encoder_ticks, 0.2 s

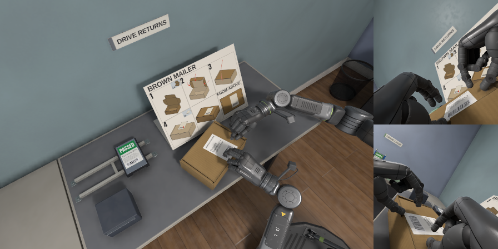R joints 66 38 -46 82 115 -48 -46, 612 -85 908, 16 63 -76, 38 67 64, 3, tips 15 34 123, 15 61 125, 6 43 74, -10 40 66, -22 39 60. L joints 52 13 -61 113 -38 -78 63, 578 2 913, 82 1 -57, -57 -1 -82, 26, tips 14 -26 125, 23 -66 125, 6 -67 125, -10 -40 66, -21 -39 59. Torso joints 179. Base. Camera 435 330 1644, 41 -39 -82, -77 -64 -8
2804,2479,1526,2980,3360,1500,1524,3,15,34,123,15,61,125,6,43,74,-10,40,66,-22,39,60,2635,2198,1356,3335,1612,1158,2768,26,14,-26,125,23,-66,125,6,-67,125,-10,-40,66,-21,-39,59,179,0,0,2048

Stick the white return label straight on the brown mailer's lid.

2803,2477,1526,2977,3360,1499,1522,11,15,26,126,16,62,126,6,43,74,-10,40,66,-21,39,60,2637,2198,1358,3330,1614,1162,2769,24,16,-28,125,23,-66,125,6,-67,125,-10,-40,66,-21,-39,59,179,0,0,2048
